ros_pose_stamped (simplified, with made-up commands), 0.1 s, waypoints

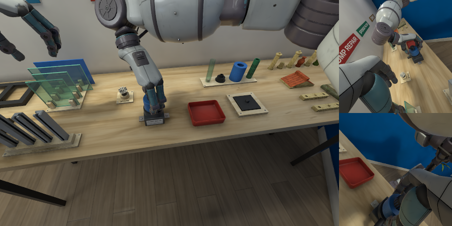R 579 86 942, 0 0 -100, -84 -54 0, 50, tips 22 22 153, 31 93 155, 6 92 155. L 605 407 1086, 0 0 -100, -42 91 0, 61, tips 21 -17 153, 30 -99 155, 6 -99 154. Camera 245 5 1267, 65 4 -75, 7 -100 0
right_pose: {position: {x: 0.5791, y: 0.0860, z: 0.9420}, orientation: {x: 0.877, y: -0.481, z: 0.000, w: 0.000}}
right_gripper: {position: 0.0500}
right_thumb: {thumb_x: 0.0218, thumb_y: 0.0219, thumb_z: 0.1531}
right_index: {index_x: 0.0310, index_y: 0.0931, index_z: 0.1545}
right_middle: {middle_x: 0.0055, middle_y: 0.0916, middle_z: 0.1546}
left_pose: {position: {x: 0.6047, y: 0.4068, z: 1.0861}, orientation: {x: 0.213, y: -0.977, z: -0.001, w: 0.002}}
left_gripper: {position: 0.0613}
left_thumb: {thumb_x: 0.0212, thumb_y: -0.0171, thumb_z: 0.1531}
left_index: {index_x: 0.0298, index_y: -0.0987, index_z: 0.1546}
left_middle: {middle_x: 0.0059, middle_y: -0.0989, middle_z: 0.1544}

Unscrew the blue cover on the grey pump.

right_pose: {position: {x: 0.5791, y: 0.0866, z: 0.9428}, orientation: {x: 0.876, y: -0.482, z: 0.003, w: 0.000}}
right_gripper: {position: 0.0516}
right_thumb: {thumb_x: 0.0216, thumb_y: 0.0214, thumb_z: 0.1531}
right_index: {index_x: 0.0310, index_y: 0.0941, index_z: 0.1541}
right_middle: {middle_x: 0.0057, middle_y: 0.0924, middle_z: 0.1545}
left_pose: {position: {x: 0.6047, y: 0.4065, z: 1.0858}, orientation: {x: 0.213, y: -0.977, z: -0.001, w: 0.002}}
left_gripper: {position: 0.0615}
left_thumb: {thumb_x: 0.0218, thumb_y: -0.0163, thumb_z: 0.1532}
left_index: {index_x: 0.0297, index_y: -0.0989, index_z: 0.1546}
left_middle: {middle_x: 0.0060, middle_y: -0.0991, middle_z: 0.1545}
